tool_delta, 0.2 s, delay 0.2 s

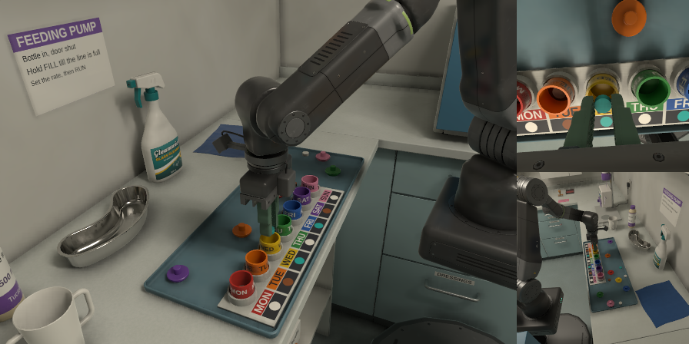R -1 418 550, -1 100 0, 43 0 90, 17. Camera 1371, -2 49 87, 100 5 0

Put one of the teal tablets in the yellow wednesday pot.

R499500515500500500510
